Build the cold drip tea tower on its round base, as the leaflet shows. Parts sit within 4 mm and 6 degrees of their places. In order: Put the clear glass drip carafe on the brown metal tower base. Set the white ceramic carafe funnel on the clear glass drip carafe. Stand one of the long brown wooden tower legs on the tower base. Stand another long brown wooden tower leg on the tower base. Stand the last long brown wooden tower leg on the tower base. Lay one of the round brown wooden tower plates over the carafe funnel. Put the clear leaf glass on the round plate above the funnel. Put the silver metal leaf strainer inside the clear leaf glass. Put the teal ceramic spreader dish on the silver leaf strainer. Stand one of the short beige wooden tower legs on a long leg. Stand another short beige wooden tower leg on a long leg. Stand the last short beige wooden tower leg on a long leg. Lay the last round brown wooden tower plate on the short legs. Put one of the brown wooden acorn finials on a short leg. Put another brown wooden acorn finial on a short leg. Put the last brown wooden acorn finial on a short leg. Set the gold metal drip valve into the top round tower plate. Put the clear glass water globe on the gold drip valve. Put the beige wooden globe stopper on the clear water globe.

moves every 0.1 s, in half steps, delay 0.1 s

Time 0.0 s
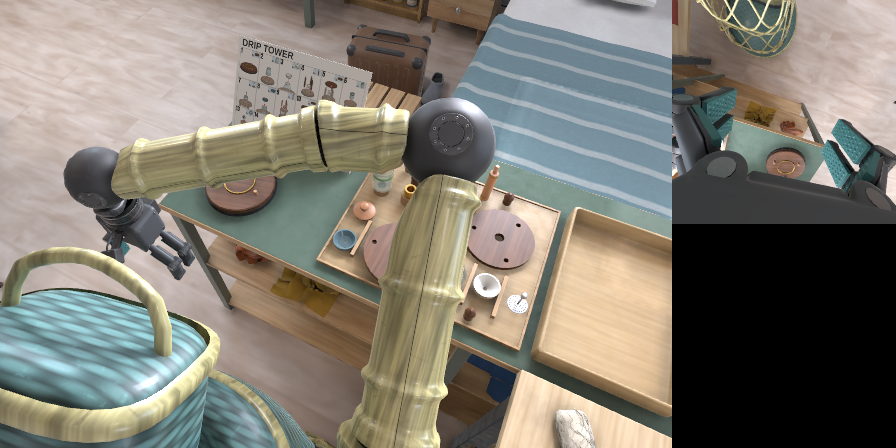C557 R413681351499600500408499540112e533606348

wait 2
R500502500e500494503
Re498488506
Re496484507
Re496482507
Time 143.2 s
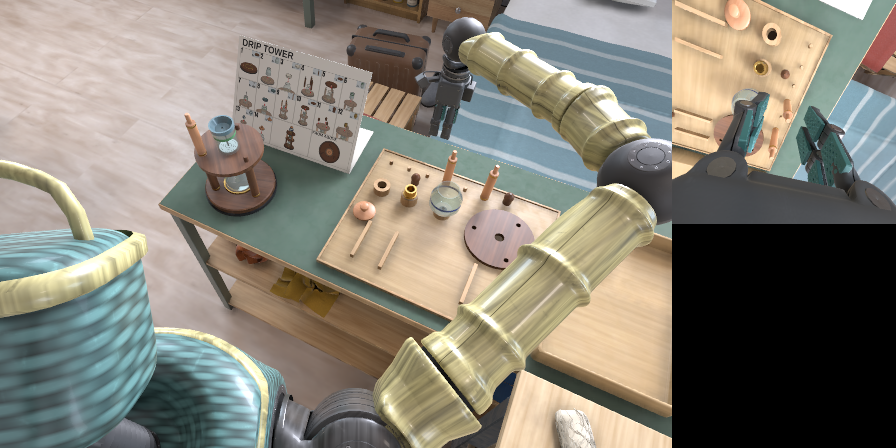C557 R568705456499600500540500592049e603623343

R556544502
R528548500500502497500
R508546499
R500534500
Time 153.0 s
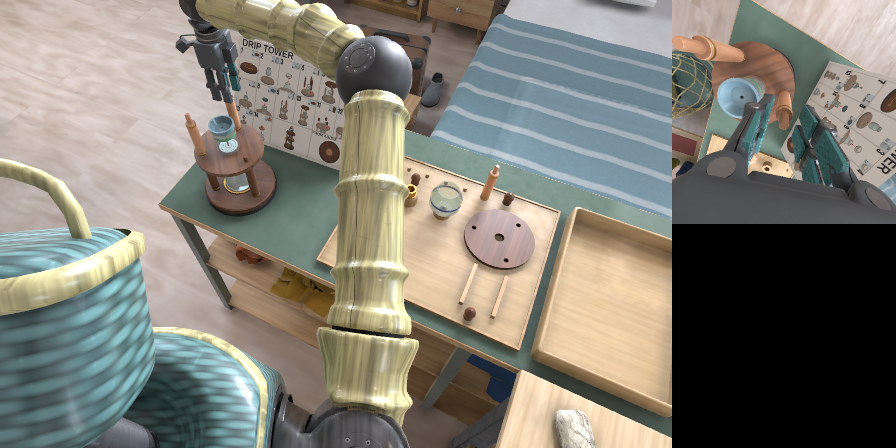C557 R427685473500600500529500596035e512611388

R539452494500502500500
R566468490500506500500
R587488484498506499503
R598498483498506499500
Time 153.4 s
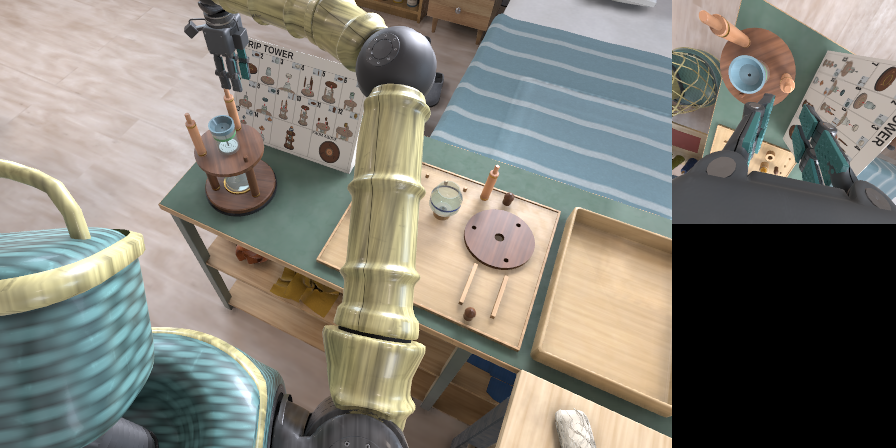C557 R441678471500600500532500595038e524606385

R602506481500506500500
R603510480500506500500
R608512481500508500500
R608514481497508500500
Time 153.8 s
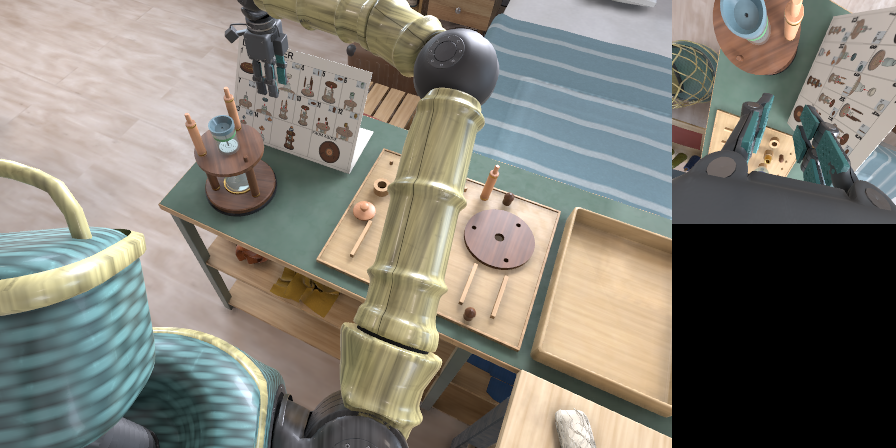C557 R464680467500600501537499593038e544604379

R605516481497506500503
R604516483498506499500
R604516483500508500500
R605516481500508500500
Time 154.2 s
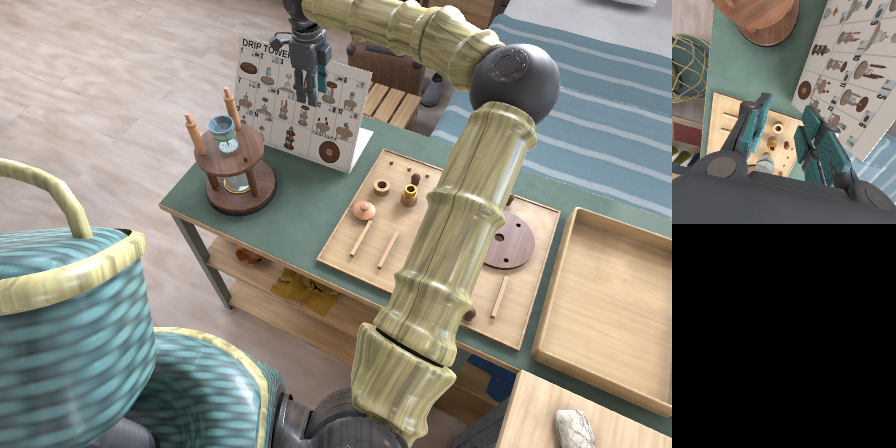C557 R484683463500600500541500591041e558605373

R603516480498506499500
R604516483498506499500
R604518483498506499503
R603518480500506500500
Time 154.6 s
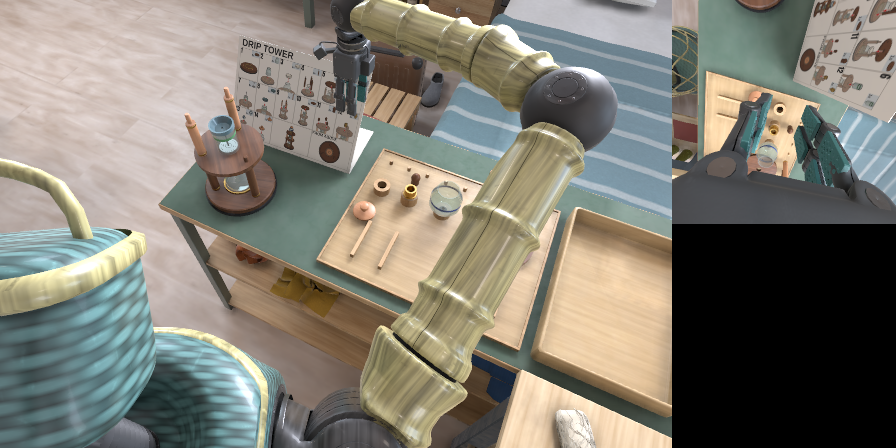C557 R511687459499600500547501589044e578608361

R603516480500508500500
R604516483498508499500
R601516483500506497500
R602518481501506498500
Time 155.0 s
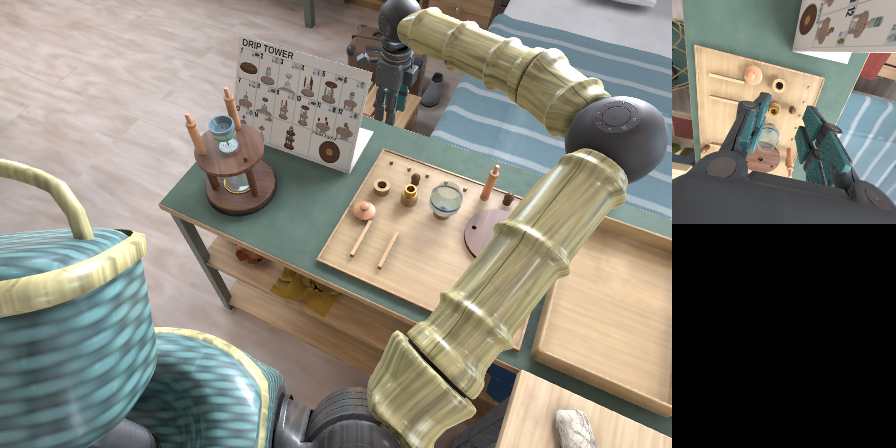C557 R534692455500600500551500586044e592612351

R603516480500508500504
R605518481498508499500
R604518483498506499500
R601518483500506500500
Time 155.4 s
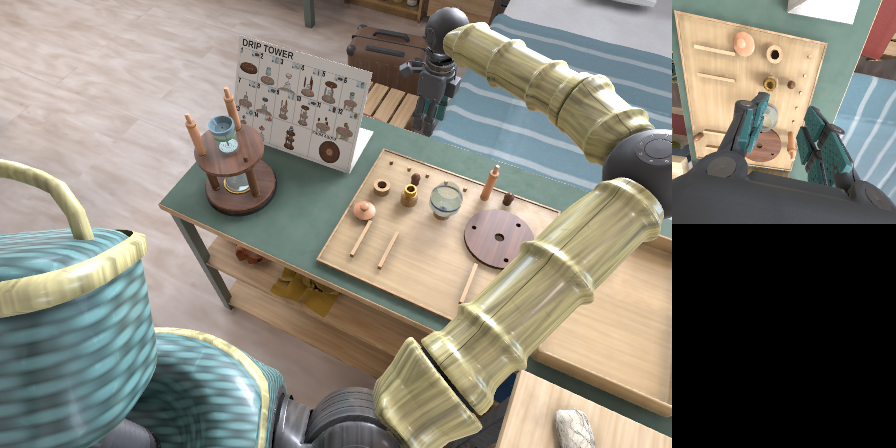C557 R558696451499600500556501583048e602617341

R602520481501508498500
R602522481500508497500
R601524483498506499503
R598528483500506500500
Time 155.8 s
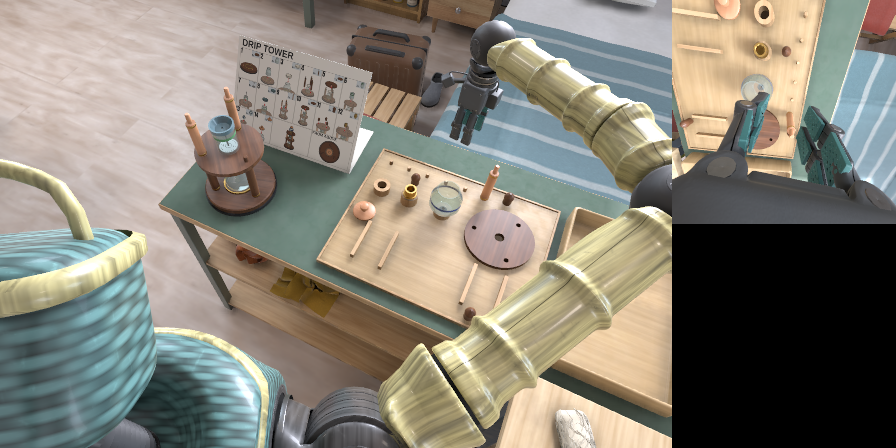C557 R578700447500600500560500580049e609621334

R595530483501506498500
R581536485501506498500
R566542487
R538548493498502499500
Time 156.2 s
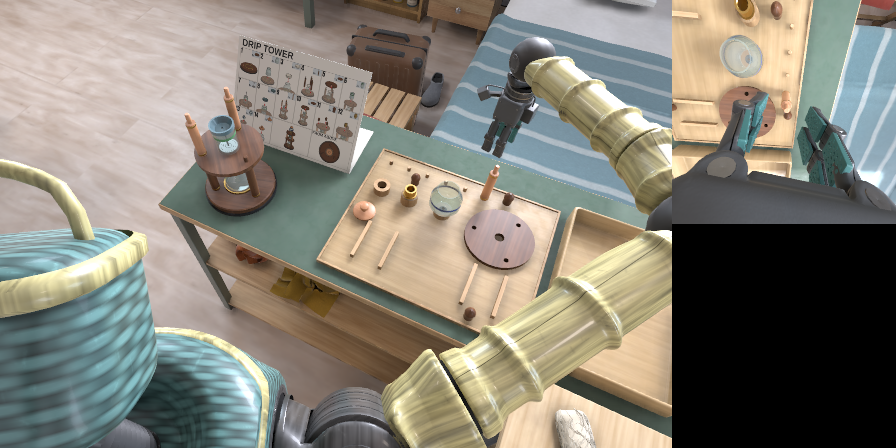C557 R598708444499600500563500578052e614626327

R513546498
R500538500
R497526500
R498516499
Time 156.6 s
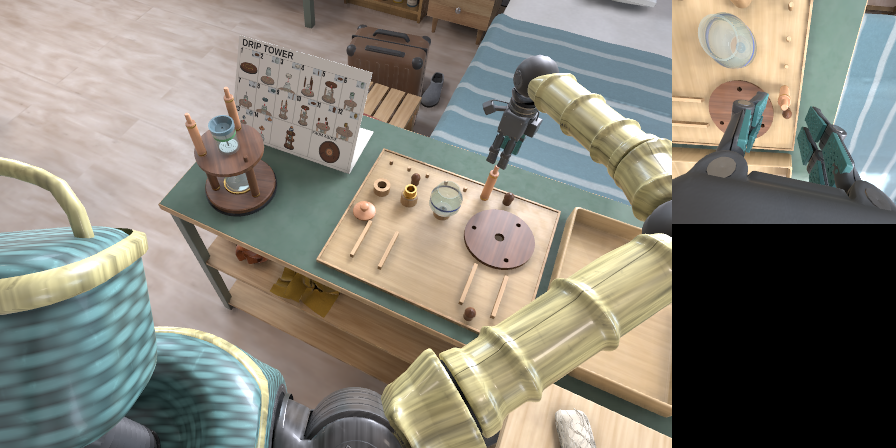C557 R601718443500600499564501577052e615630328

R498508499
hold
hold
hold
R494498500
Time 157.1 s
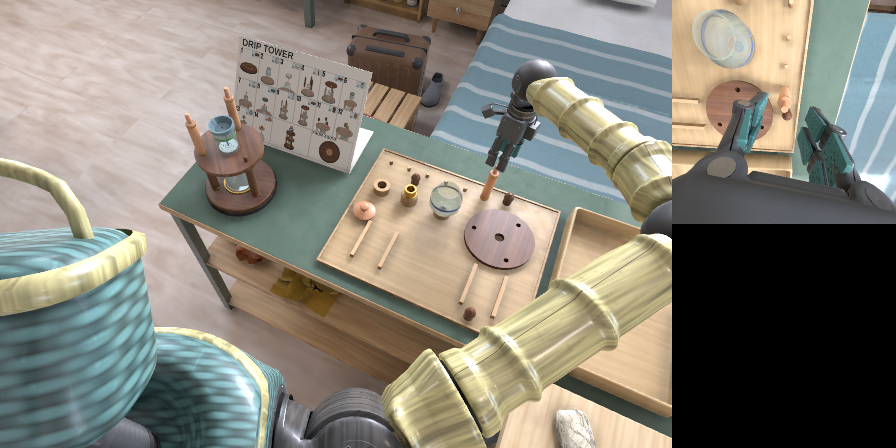C557 R601719443500600499564500577052e615631328

R497500500
R498506499
R498514499
R498534499
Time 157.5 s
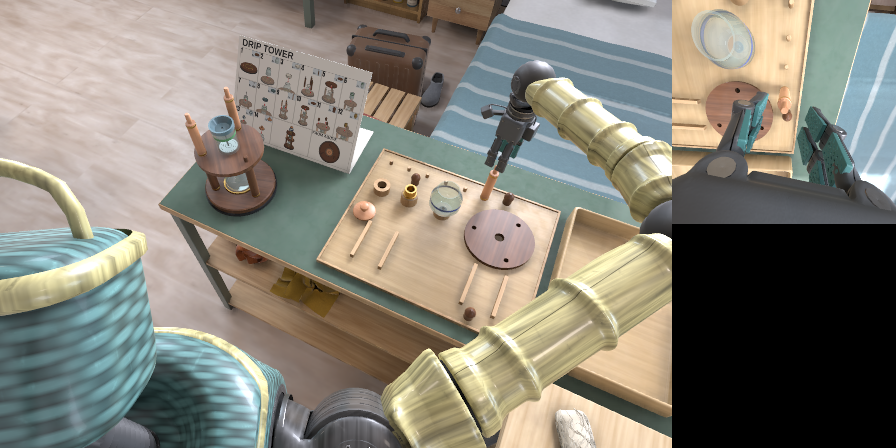C557 R601721443500600499564500577051e615631328

R497554500
R497558500
R499550502
R498538499
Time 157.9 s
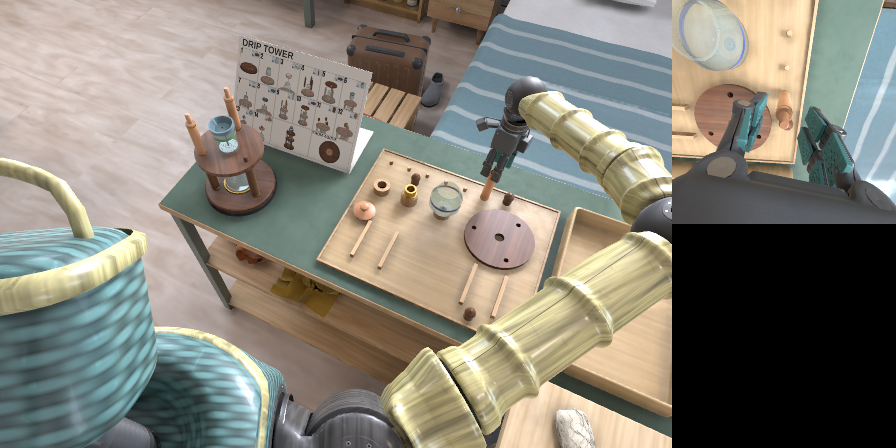C557 R601732443500600499563501577052e615634330

R498530499
R498520499
R500510500
hold
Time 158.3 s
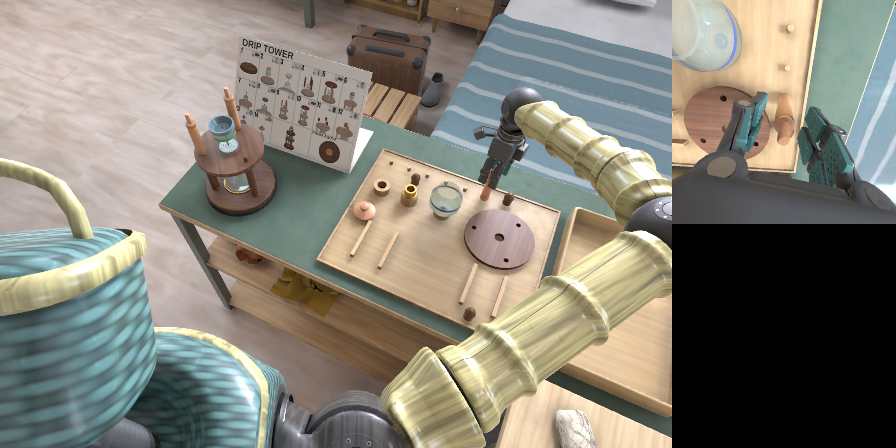C557 R601738443500600499563500577052e614637332

hold
R498498499500500500460
R498498499500500500460
R498498499500500500460
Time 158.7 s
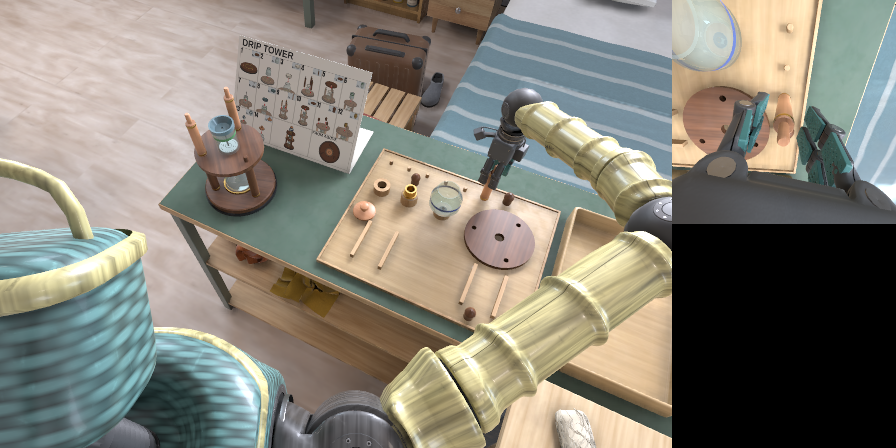C557 R601738443500600499563501577030e614637332

R498498499500500500469
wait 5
R497498500
hold
R497498500
hold
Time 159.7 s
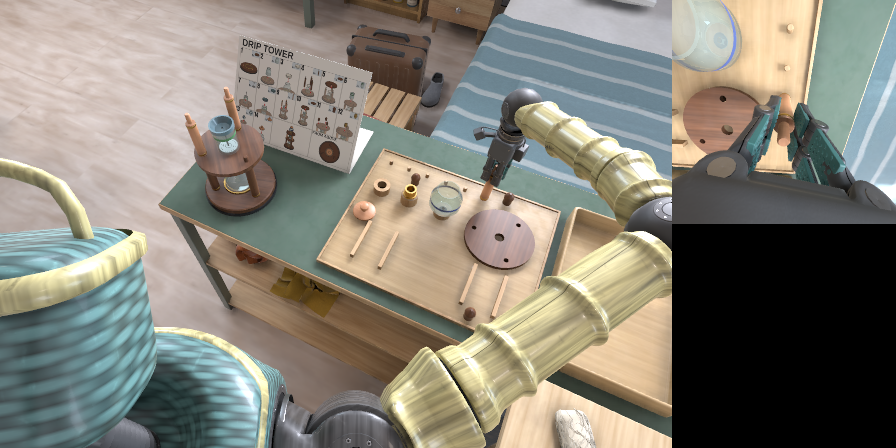C557 R601738443500600499563501577020e614637332

hold
R498494499
R498488499
R497478500
R497466500
